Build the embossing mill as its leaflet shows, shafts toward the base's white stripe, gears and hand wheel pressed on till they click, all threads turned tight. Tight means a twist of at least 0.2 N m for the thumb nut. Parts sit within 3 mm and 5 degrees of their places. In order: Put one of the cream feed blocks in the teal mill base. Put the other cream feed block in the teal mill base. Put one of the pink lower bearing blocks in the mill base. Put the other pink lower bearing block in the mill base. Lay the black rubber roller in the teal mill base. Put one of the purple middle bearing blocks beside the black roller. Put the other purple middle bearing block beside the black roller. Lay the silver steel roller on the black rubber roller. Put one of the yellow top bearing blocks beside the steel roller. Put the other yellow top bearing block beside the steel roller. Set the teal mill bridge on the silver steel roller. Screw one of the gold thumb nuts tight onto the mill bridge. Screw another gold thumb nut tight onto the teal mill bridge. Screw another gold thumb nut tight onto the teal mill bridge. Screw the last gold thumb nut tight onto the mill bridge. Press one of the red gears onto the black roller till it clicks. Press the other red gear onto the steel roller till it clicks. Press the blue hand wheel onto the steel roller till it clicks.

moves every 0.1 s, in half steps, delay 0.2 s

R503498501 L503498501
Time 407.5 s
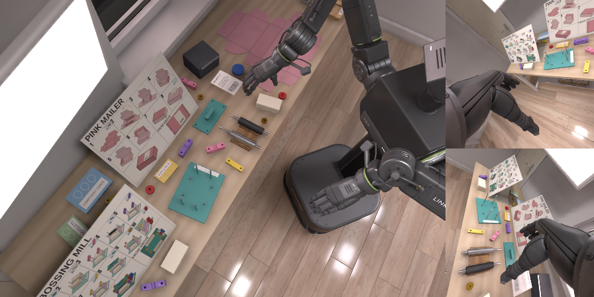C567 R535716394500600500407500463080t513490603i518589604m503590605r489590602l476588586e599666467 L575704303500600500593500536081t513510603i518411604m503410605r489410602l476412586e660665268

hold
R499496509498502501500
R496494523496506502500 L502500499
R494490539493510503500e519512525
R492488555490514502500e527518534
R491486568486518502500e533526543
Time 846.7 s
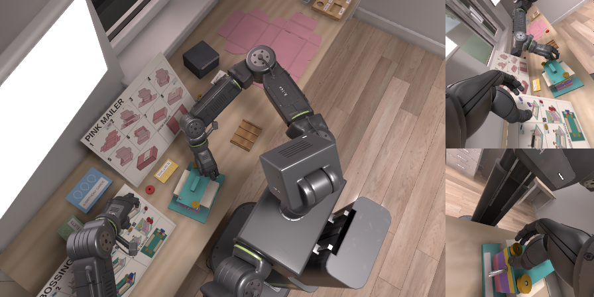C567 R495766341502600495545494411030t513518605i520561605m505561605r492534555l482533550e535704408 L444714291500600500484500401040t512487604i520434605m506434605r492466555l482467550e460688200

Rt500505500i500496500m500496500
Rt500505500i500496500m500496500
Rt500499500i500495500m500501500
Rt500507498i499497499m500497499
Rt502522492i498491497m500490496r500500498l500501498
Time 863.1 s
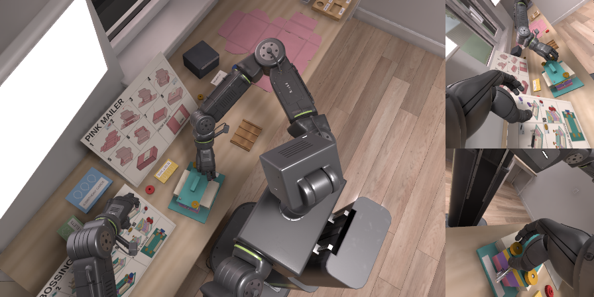C567 R495767341501600495512495401034t512515604i520563605m505563605r491534556l482533550e542698411 L444714291500600500484500401040t512487604i520434605m506434605r492466555l482467550e460688200

R510442530502522499500
R518456555502538499500
R526476574500550500500
R529490581500556500500
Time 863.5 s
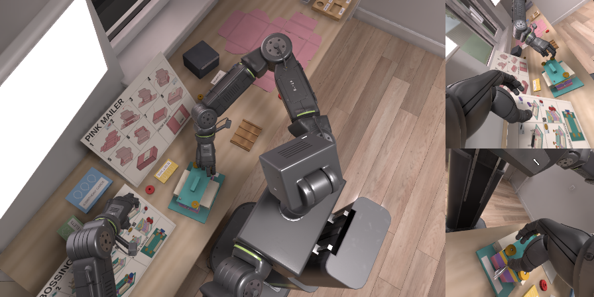C567 R495758344501600496504496400040t512513604i520566605m505566605r491534556l482533550e545693411 L444714291500600500484500401040t512487604i520434605m506434605r492466555l482467550e460689200

R527498582501558497500e610506516
R524498581501558497500e604510507
R524500581501556497500e605522503
R523500582502556499500e602532497
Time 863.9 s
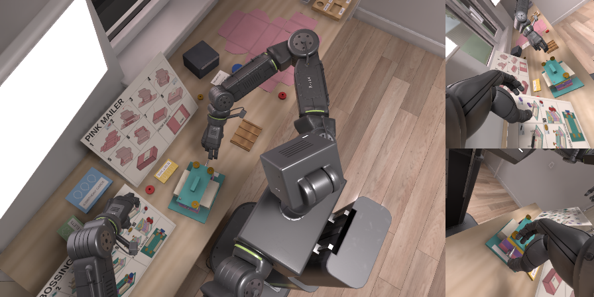C567 R500757359500600495470495405040t512513604i520566605m505566605r491534556l482533550e565694416 L444714291500600500484500401040t512487604i520434605m506434605r492466555l482467550e460689200

R518504581502558499500e589530492
R510508578502558499500e573528489
R497514577504558498500e553526491
R488520576503558497500
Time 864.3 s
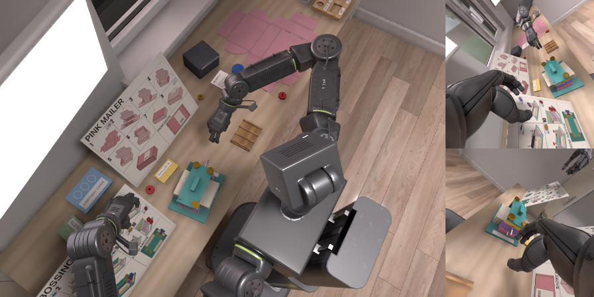C567 R503757373499600496438496421040t512513604i520566605m505566605r491534556l482533550e584698415 L444714291500600500484500401040t512487604i520434605m506434605r492466555l482467550e460688200

R479524576504558498500
R472526574502558499500
R471528572502556499500
R469530573502556499500
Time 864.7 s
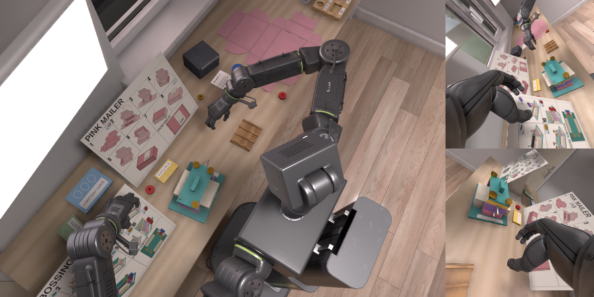C567 R501761387499600497415497448040t512513604i520566605m505566605r491534556l482533550e591702414 L444714291500600500484500401040t512487604i520434605m506434605r492466555l482467550e460688200

R469530573504558498500
R469530573504558498500
R469528573503558501500
R469528573503558501500
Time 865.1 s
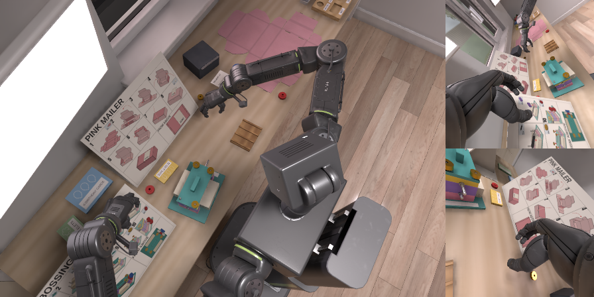C567 R495766400499600498402499481040t512513604i520566605m505566605r491534556l482533550e590703414 L444714291500600500484500401040t512487604i520434605m506434605r492466555l482467550e460688200

R467528574504558500500
R467528572504558498500
R467528572504558498500
R467528572502558499500
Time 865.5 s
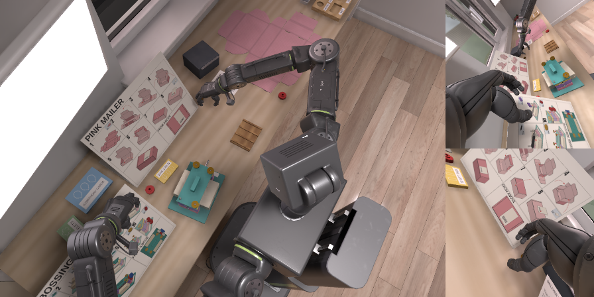C567 R490771414499600499401499516040t512513604i520566605m505566605r491534556l482533550e585703415 L444714291500600500484500401040t512487604i520434605m506434605r492466555l482467550e460688200

R469528571504556500500
R471528566504554500500
R476532553504542500500
R482534535502530499500
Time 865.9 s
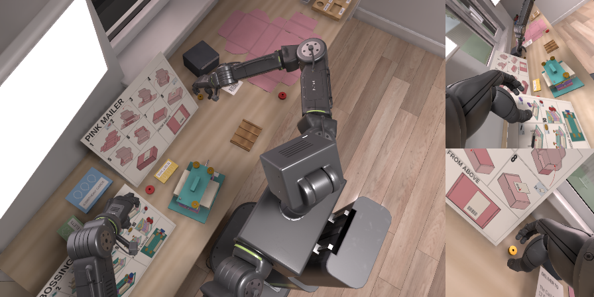C567 R484777427500600499413500549040t512513604i520566605m505566605r491534556l482533550e576704417 L444714291500600500484500401040t512487604i520434605m506434605r492466555l482467550e460688200

R490526517
hold
hold
hold
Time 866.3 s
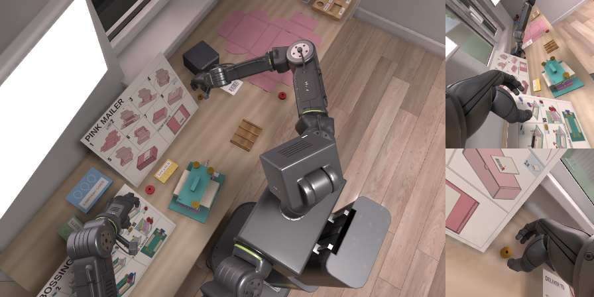C567 R482782433500600500423500564040t512513604i520566605m505566605r491534556l482533550e569707417 L444714291500600500484500401040t512487604i520434605m506434605r492466555l482467550e460688200

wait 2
R501500497
hold
R501498497
hold
R499498498
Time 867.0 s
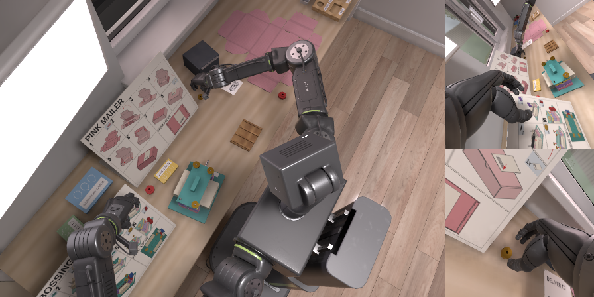C567 R481782433500600500423500564040t512513604i520566605m505566605r491534556l482533550e569707417 L444714291500600500484500401040t512487604i520434605m506434605r492466555l482467550e460688200

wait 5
R502514499
R501528497
R501536497
R501534497
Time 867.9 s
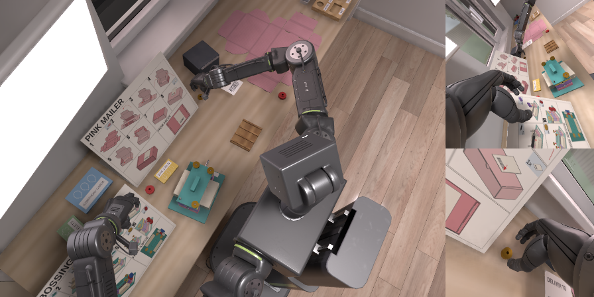C567 R481783433500600500423500564040t512513604i520566605m505566605r491534556l482533550e568707417 L444714291500600500484500401040t512487604i520434605m506434605r492466555l482467550e460688200

R501530497
R504528498
hold
R502508499
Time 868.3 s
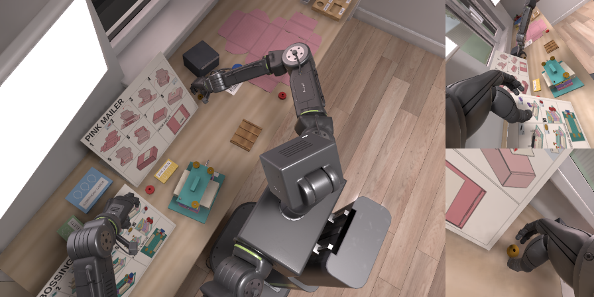C567 R481789433500600500423500563040t512513604i520566605m505566605r491534556l482533550e566710417 L444714291500600500484500401040t512487604i520434605m506434605r492466555l482467550e460688200

hold
hold
hold
Rt501505500i500495500m500495500
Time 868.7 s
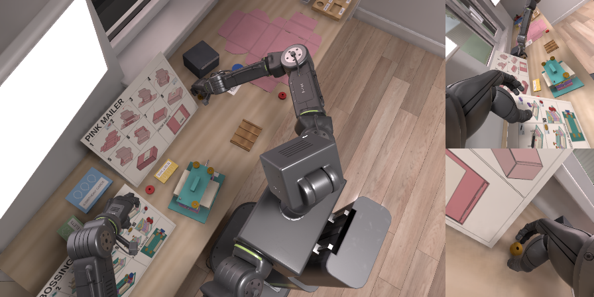C567 R481792433500600500423500564040t512513604i520566605m505566605r491534556l482533550e566712416 L444714291500600500484500401040t512487604i520434605m506434605r492466555l482467550e460688200

hold
Rt500505500m500495500
Rt500504500i500496500m500495500
Ri500496500m500495500
Rt500503500i500496500m500495500
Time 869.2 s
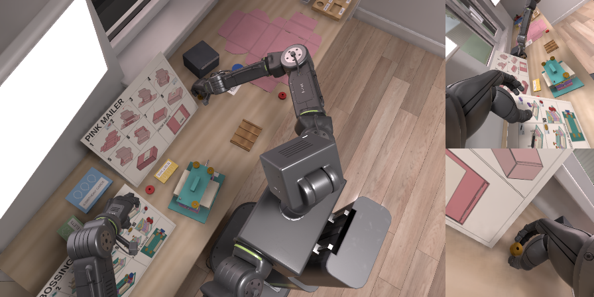C567 R481792433500600500423500564030t513518604i520561605m505560605r491534556l482533550e566712416 L444714291500600500484500401040t512487604i520434605m506434605r492466555l482467550e460688200

Rt500503500i500496500m500495500
Rt500503500i500496500m500495500
Rt500503500i500496500m500495500
Rt500499500i500496500m500501500
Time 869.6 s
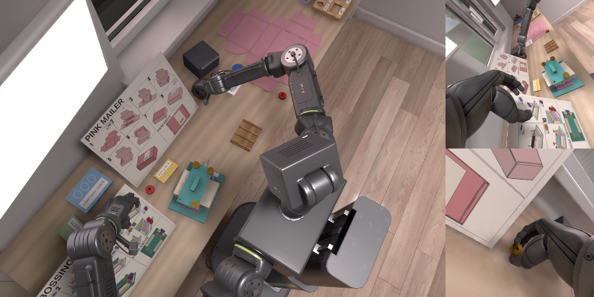C567 R481792433500600500423500564021t513521604i520556605m505554605r491534556l482533550e566711416 L444714291500600500484500401040t512487604i520434605m506434605r492466555l482467550e460688200

Rt500505499i499499500m500498499
Rt501515496i499495498m500493497r500500498l501500499
Rt502524492i498491497m499488495l501500498
Rr500500497
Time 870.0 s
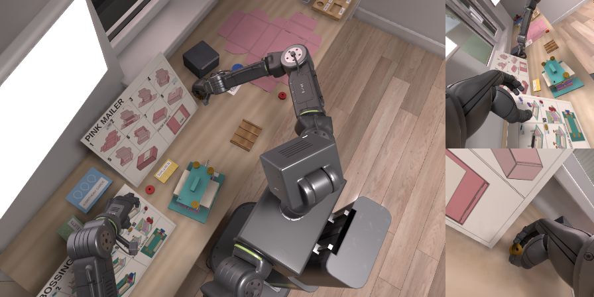C567 R481792433500600500423500564019t512521604i520554605m505553605r491534556l482533550e566711416 L444714291500600500484500401040t512487604i520434605m506434605r492466555l482467550e460688200

Ri498489496m499489495l501500498
Rt502522493i498488496m500489495r500500498l500500498
Rt502522492m500488495r500500498
Rt502523492i499488496r500500498l500500498
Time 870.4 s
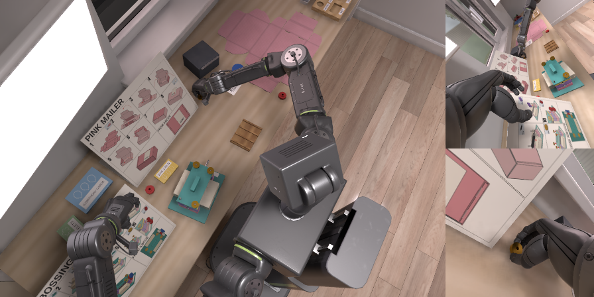C567 R481792433500600500423500564016t513524604i520554605m504552605r491534553l483533547e566712416 L444714291500600500484500401040t512487604i520434605m506434605r492466555l482467550e460688200

Ri499487496r500500498
Rt502524491r500500498l500501498
R502484499t503525490r500501498
R501460497r500501498e507478501
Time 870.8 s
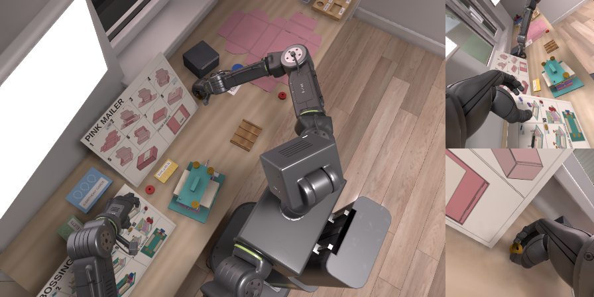C567 R481792433500600500423500564016t512523604i520553605m504551605r492534550l482533545e566711416 L444714291500600500484500401040t512487604i520434605m506434605r492466555l482467550e460688200

R505434481501494502500e523466504
R512416450500482500500t503524491i497487495m500488494r500501499l500501499
R517406415500468500500
R524402389500460500500
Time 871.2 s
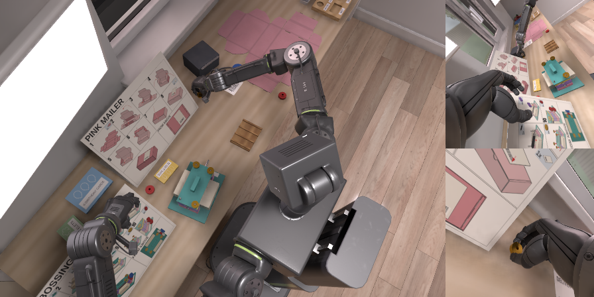C567 R481784431500600501422499562016t512524604i520554605m504551605r492534548l482534544e568708417 L444714291500600500484500401040t512487604i520434605m506434605r492466555l482467550e460688200

R524404374500454500500
R523408365497450499500i499486495r500501499
R514420360497448499500
R505434353497448499500e487470499
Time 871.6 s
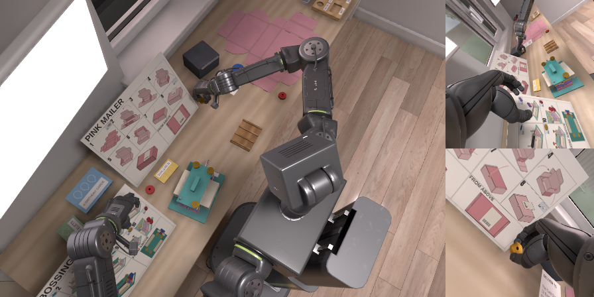C567 R485767412499600501409498541016t512524604i519554605m504551605r492535548l482535543e577703416 L444714291500600500484500401040t512487604i520434605m506434605r492466555l482467550e460689200

R494452347499448498500e455468501
R481470342499448498500e425468501
R471484339499448498500e396474495
R466494339497450499500e383478489
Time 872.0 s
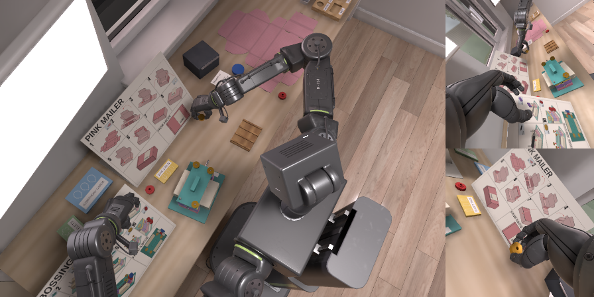C567 R485756386499600501401499511015t512524604i520553605m504551605r492536547l482535543e576698416 L444714291500600500484500401040t512487604i520434605m506434605r492466555l482467550e460688200

R466498339498450501500e372480479
R465500339498450501500e366484468
R464498338498450501500e360486454
R464500338498450501500e362490442
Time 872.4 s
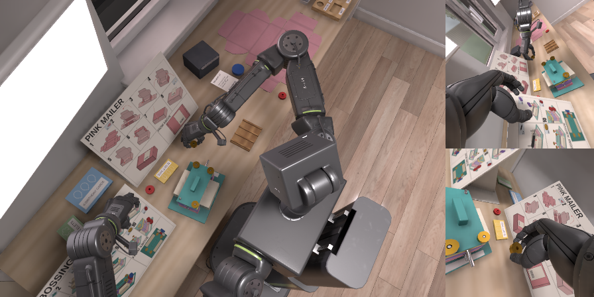C567 R479755358500600501402500481015t512524604i521553605m504551605r492536547l482535543e557694415 L444714291500600500484500401040t512487604i520434605m506434605r492466555l482467550e460688200

R465500339498450501500e369492433
R467504345498452501500e374500420
R473514371498460501500e400508431
R484536414498474501500
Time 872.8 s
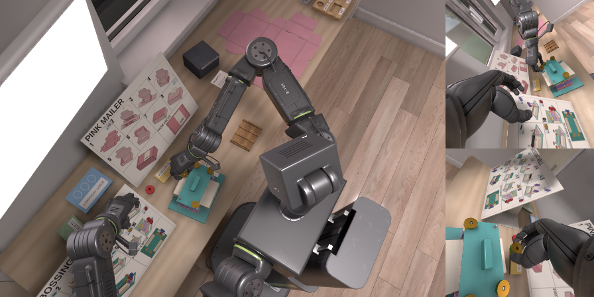C567 R472755330500600501412500452015t512524604i521553605m504551605r492536547l482535543e533691405 L444714291500600500484500401040t512487604i520434605m506434605r492466555l482467550e460688200

R493540455496486502500
R500528483
hold
hold
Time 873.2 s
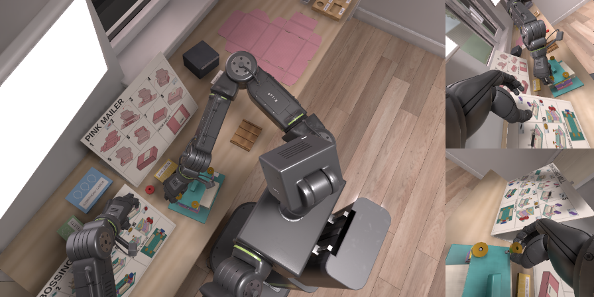C567 R468761316500600501420500439015t512524604i521553605m504551605r492536547l482535543e518694395 L444714291500600500484500401040t512487604i520434605m506434605r492466555l482467550e460688200

hold
hold
Rt501524491i497486494m501489495
hold
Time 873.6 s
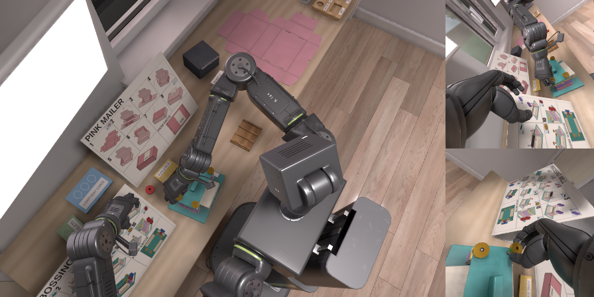C567 R468762315499600500421500439015t512524604i521553605m504551605r492536547l482535543e518696395 L444714291500600500484500401040t512487604i520434605m506434605r492466555l482467550e460688200

hold
hold
hold
Rt504525491i498487496
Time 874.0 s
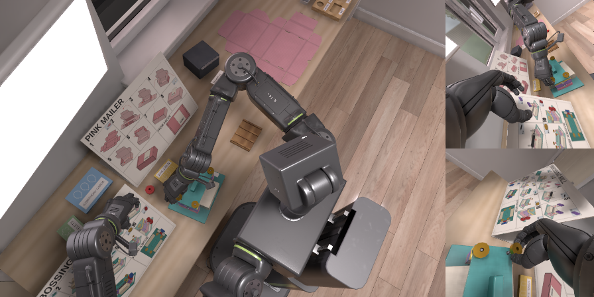C567 R468762315499600500421499439016t511523604i520553605m505551605r492536547l482535543e518696395 L444714291500600500484500401040t512487604i520434605m506434605r492466555l482467550e460688200

R503500503
hold
hold
R504498500
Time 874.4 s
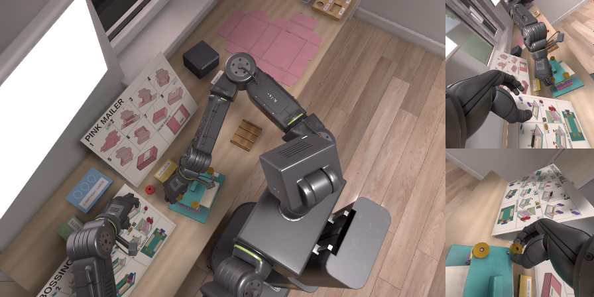C567 R468762316499600500421499439016t511523604i520553605m505551605r492536547l482535543e518696395 L444714291500600500484500401040t512487604i520434605m506434605r492466555l482467550e460688200

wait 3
R503504501502500499500
R504508500t505525491i498487495
R504512498
R504512498
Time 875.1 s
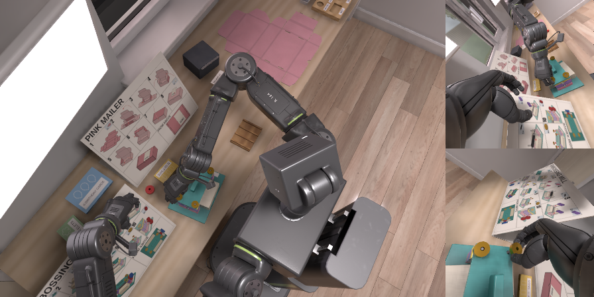C567 R469762316500600501421500439016t511523604i520553605m505551605r492536547l482535543e518696395 L444714291500600500484500401040t512487604i520434605m506434605r492466555l482467550e460688200

R504512498
R504512500
R503514501
R503510501
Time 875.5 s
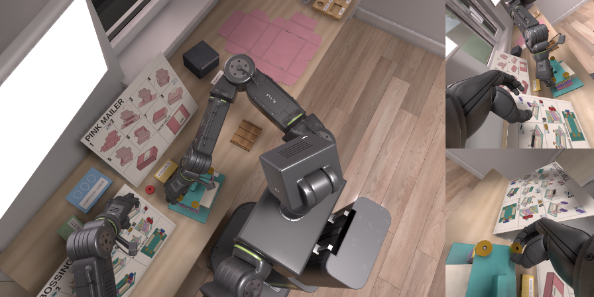C567 R469764315500600501421500439016t513523604i519553605m505551605r492536547l482535543e517697395 L444714291500600500484500401040t512487604i520434605m506434605r492466555l482467550e460688200

R502506499500500500500
hold
hold
Rt502519494i499491497m500493497
R499502498t500506499i500497499m500498499
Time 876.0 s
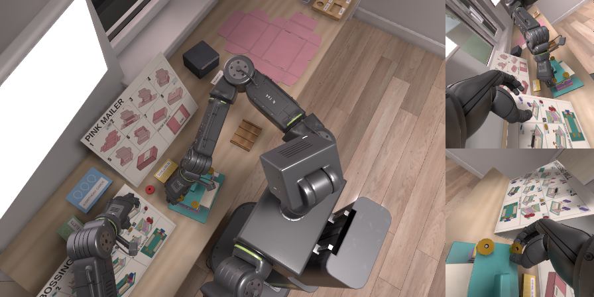C567 R469766316500600501421500439016t513523604i519553605m505550605r492536547l482535543e517699395 L444714291500600500484500401040t512487604i520434605m506434605r492466555l482467550e460688200

Rt500499500i500501500m500501500
R498500496t500499500i500502500m500502500
R498500496t500499499i500503500m500503500
R498498494498500501500i500503500m500503500
Rt501499499i500503500m500503500
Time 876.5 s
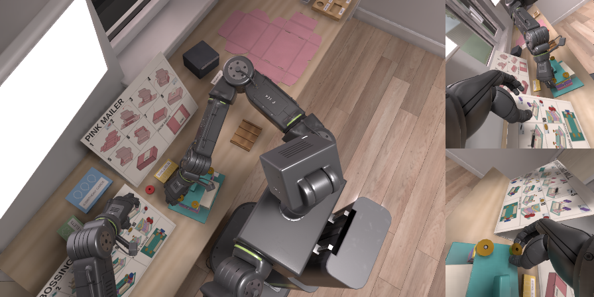C567 R468766315500600501421501439021t512519605i520554605m505552605r492536547l482535543e517699394 L444714291500600500484500401040t512487604i520434605m506434605r492466555l482467550e460688200

R501498493t501500500
R504498488
R506498483t501503500m500501500
R502500478
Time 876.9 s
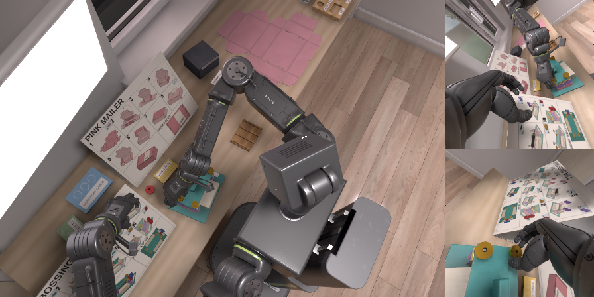C567 R468766314500600500421500439029t512515604i520557605m505555605r492536547l482535543e516699394 L444714291500600500484500401040t512487604i520434605m506434605r492466555l482467550e460688200

R495500476t503506499
R484500481t503508499
R478500488t502510499
R474498500t499511499
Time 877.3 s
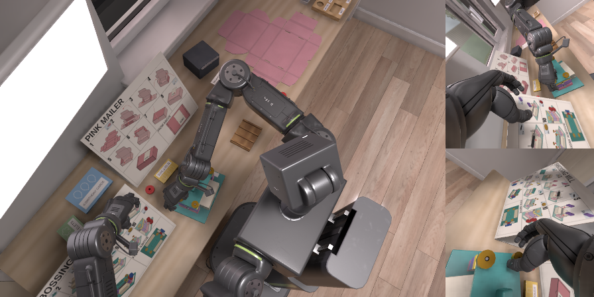C567 R468766311500600500421500439032t513511605i520557605m505556605r492536547l482535543e514700392 L444714291500600500484500401040t512487604i520434605m506434605r492466555l482467550e460688200

R474498511t496511499e495490493
R480498521t493509499
R485500528
R499502530t490499500
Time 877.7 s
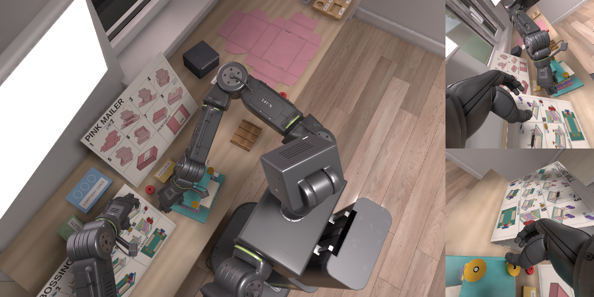C567 R464766310500600500421500439021t521522604i520557605m505556605r492536547l482535543e512700390 L444714290500600500484500401040t512487604i520434605m506434605r492466555l482467550e460688200

R510502530t491494500
R521502524t493490501
R528500515t496487502
R529500503t500487502
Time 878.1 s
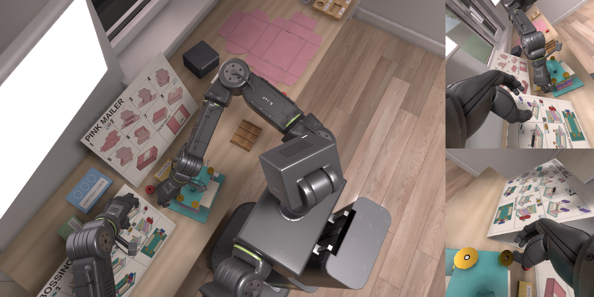C567 R463766314500600500421500439015t510528602i520557605m505556605r492536547l482535543e514698392 L443714291500600500484500401040t512487604i520434605m506434605r492466555l482467550e460688200

R527500491t502492501
R521500483t504495500
R512500478t504499500
R504498477t504502500
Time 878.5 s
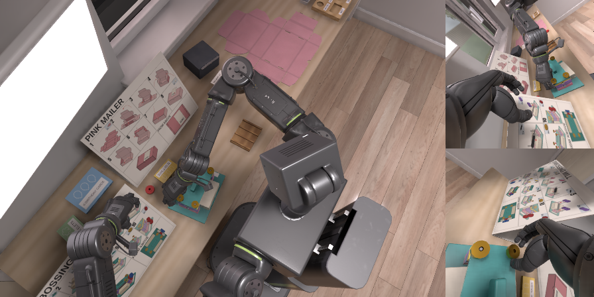C567 R467766315500600500421500439029t508514604i520557605m505556605r492536547l482535543e516699394 L444714291500600500484500401040t512487604i520434605m506434605r492466555l482467550e460688200

R496498476t504505500
R486500482t503506500
R479500487t503509500
R475500497t501511500
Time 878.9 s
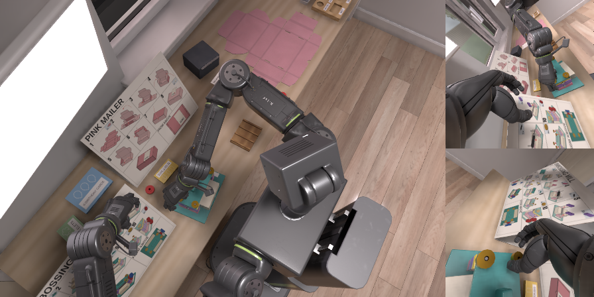C567 R468766311500600500421500439034t512509604i520557605m505556605r492536547l482535543e514700392 L444714291500600500484500401040t512487604i520434605m506434605r492466555l482467550e460688200

R473500509t498514499
R478500520t494513499e503492501
R485500528t493511499e511488511
R496500532t490507499
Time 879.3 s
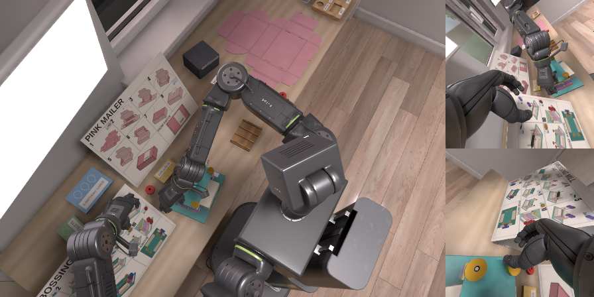C567 R464766310500600500421500439028t523515604i520557605m505556605r492536547l482535543e512700390 L444714290500600500484500401040t512487604i520434605m506434605r492466555l482467550e460688200

R508500531t489499499
R521500524t489494500
R528502515t491490501
R530502505t495487502
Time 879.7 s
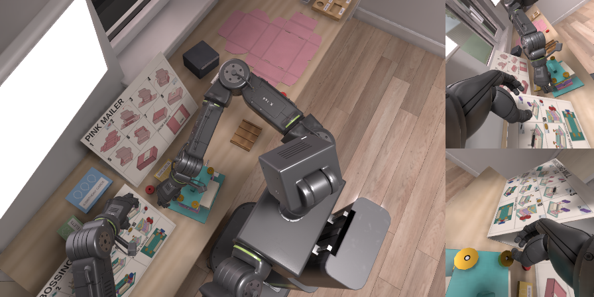C567 R463766314500600500421500439012t514532601i520557605m505556605r492536547l482535543e514699392 L443714291500600500484500401040t512487604i520434605m506434605r492466555l482467550e460688200

R528502495t499487503
R522500485t503489502
R516500476t507492502
R506500474t509496501
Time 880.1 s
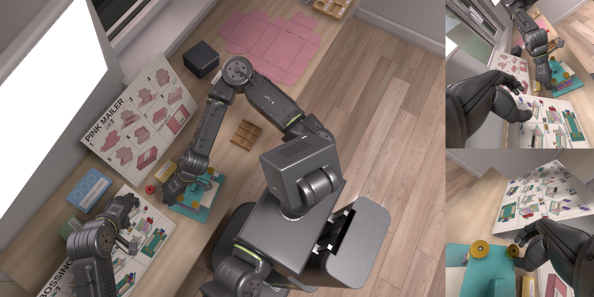C567 R467766315500600500421500439024t504519602i520557605m505556605r492536547l482535543e516699394 L444714291500600500484500401040t512487604i520434605m506434605r492466555l482467550e460689200

R498500473t510500501
R485498480t509505500
R478498488t506508500
R476500499t503511500
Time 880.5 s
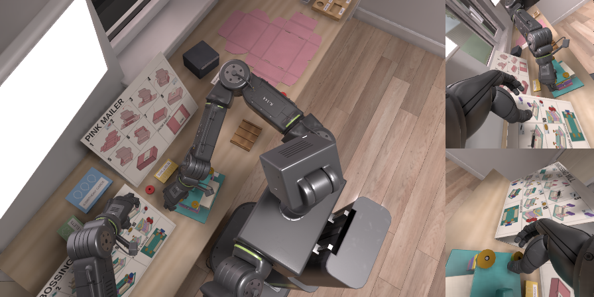C567 R468766311500600500421500439035t512508604i520557605m505556605r492536547l482535543e514700392 L444714291500600500484500401040t512487604i520434605m506434605r492466555l482467550e460689200

R475500508t499513499
Rt496513499
R489500509t494511499
Rt492506499
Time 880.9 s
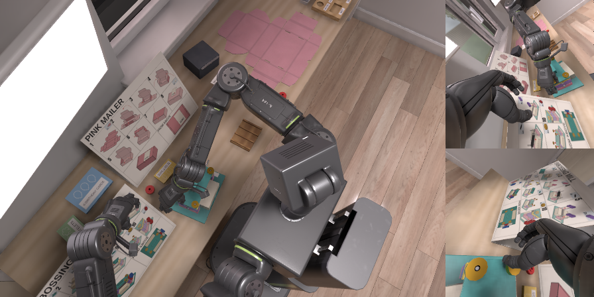C567 R464766310500600500421500439028t523515604i520557605m505556605r492536547l482535543e512700390 L444714290500600500484500401040t512487604i520434605m506434605r492466555l482467550e460688200

Rt491502499
Rt489499500
Rt489496500
R502500506t491494501
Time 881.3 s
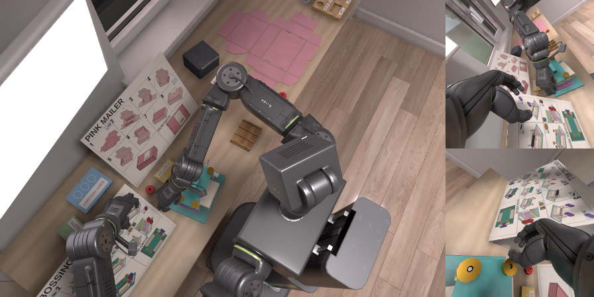C567 R463766310500600500421500439017t517527602i520557605m505556605r492536547l482535543e512700390 L444714291500600500484500401040t512487604i520434605m506434605r492466555l482467550e460688200

R499500513t494492501
R498500522t496491501
R505500528t498490501
R513500527t499489502e515492515
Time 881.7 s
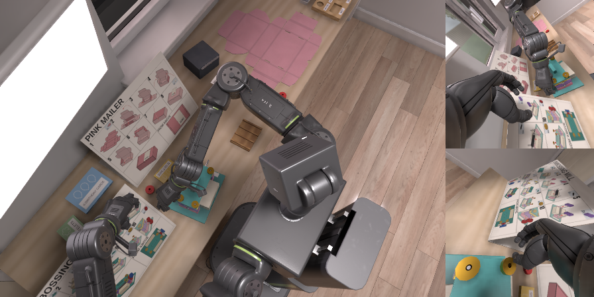C567 R462766311500600500421500439018t509526602i520557605m505556605r492536547l482535543e512700390 L444714291500600500484500401040t512487604i520434605m506434605r492466555l482467550e460688200

R522500521t501489502
R527500513t503491502
R529500501t504497501
R525500492t504502500
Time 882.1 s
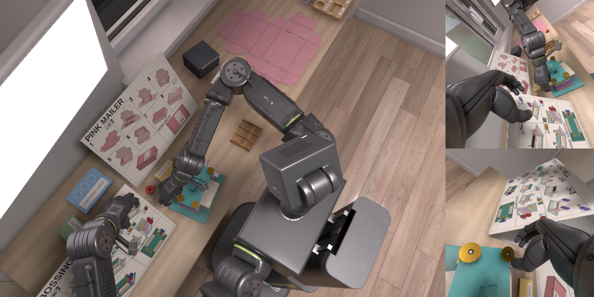C567 R464766315500600500421500439028t508516604i520557605m505556605r492536547l482535543e515699393 L444714291500600500484500401040t512487604i520434605m506434605r492466555l482467550e460688200

R519500484t503504500m500502500r500500501l500500501
R512500478t502505500
R505498474t503506500r500500501
R496498474t504507500r500499501
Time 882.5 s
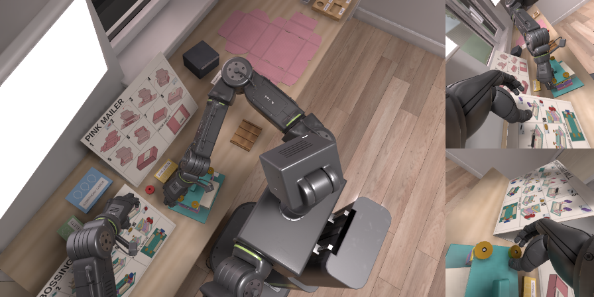C567 R468767314500600500421500439030t510514604i520557605m505557605r492536548l481535543e516700394 L444714291500600500484500401040t512487604i520434605m506434605r492466555l482467550e460688200

R483500479t504509500
R475500486t502511499l500499501
R473500498t500513499
R474500511t496512498
